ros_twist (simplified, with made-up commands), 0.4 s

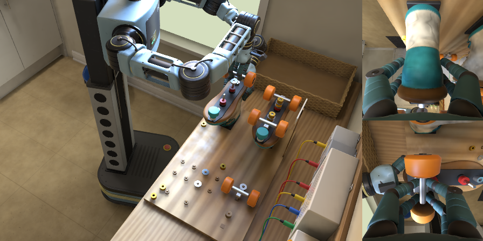R 461 -64 268, -1 0 -100, -33 -94 0, 7, tips 19 -11 130, 19 12 131, -19 12 131, -19 -11 131. L 466 -51 155, -28 -77 -57, 94 -34 0, 66, tips 19 41 131, 19 -41 131, -19 -42 131, -19 42 131. Base. Camera 418 -1084 1118, -11 65 -75, 98 19 2

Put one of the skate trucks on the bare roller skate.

right_twist: {linear: {x: 0.002, y: -0.001, z: -0.019}, angular: {x: 0.00, y: 0.00, z: 0.00}}
right_gripper: {position: 0.000}
right_thumb: {thumb_x: 0.000, thumb_y: 0.000, thumb_z: 0.000}
right_index: {index_x: 0.000, index_y: 0.000, index_z: 0.000}
right_middle: {middle_x: 0.000, middle_y: 0.000, middle_z: 0.000}
right_ring: {ring_x: 0.000, ring_y: 0.000, ring_z: 0.000}
left_twist: {linear: {x: 0.000, y: 0.000, z: 0.000}, angular: {x: 0.00, y: 0.00, z: 0.00}}
left_gripper: {position: 0.052}
left_thumb: {thumb_x: 0.000, thumb_y: 0.000, thumb_z: 0.000}
left_index: {index_x: 0.000, index_y: 0.000, index_z: 0.000}
left_middle: {middle_x: 0.000, middle_y: 0.000, middle_z: 0.000}
left_ring: {ring_x: 0.000, ring_y: 0.000, ring_z: 0.000}
cmd_vel: {linear: {x: 0.000, y: 0.000}, angular: {z: 0.000}}
